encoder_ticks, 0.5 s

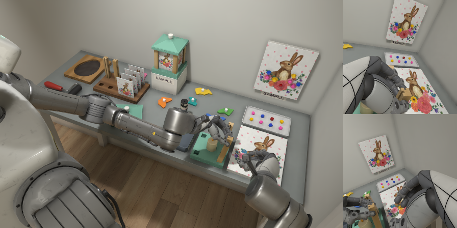R joints 6 39 19 112 -117 70 -139, 571 -328 209, 25 70 -67, 94 -34 0, 30, tips 15 27 134, 25 74 135, 6 74 135, -11 74 131. L joints 48 6 -64 90 -1 -67 128, 648 -215 138, 23 -73 -64, -92 -37 9, 15, tips 16 -34 134, 26 -65 135, 7 -65 135, -11 -47 60. Torso joints 799. Base. Camera 38 -484 892, 52 48 -71, 69 -72 3
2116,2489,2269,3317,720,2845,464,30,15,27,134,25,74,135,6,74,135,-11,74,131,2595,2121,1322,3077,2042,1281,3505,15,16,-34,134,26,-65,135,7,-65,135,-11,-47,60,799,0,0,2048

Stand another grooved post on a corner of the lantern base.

2116,2490,2269,3318,720,2846,465,30,14,27,134,25,73,135,6,74,135,-11,74,131,2545,2133,1302,3100,1928,1320,3544,0,15,-51,129,25,-57,132,6,-58,132,-11,-46,60,798,0,0,2048
